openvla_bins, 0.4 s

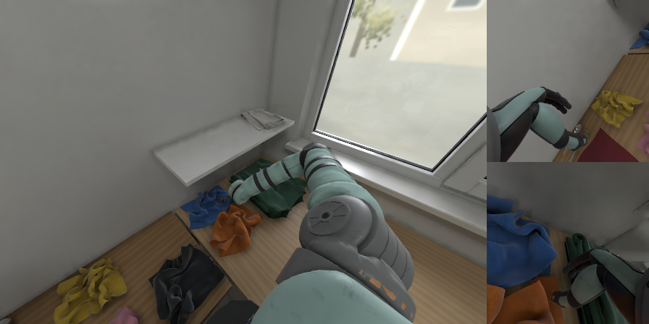R -29 185 798, -1 77 64, -2 -64 77, 35, tips 13 15 104, 18 63 105, 4 63 105. L -500 269 235, -1 79 61, 56 51 -65, 50, tips 13 -8 104, 18 -71 105, 4 -71 106. Base. Head -46 37. Camera 1539, 1 -79 -61

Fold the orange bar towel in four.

129 128 132 128 128 128 111 128 128 128 128 128 128 128 128 128 128 128 128 128 128 128 158 128 128 128 128 128 128 128 128 128 128 128 128 128 128
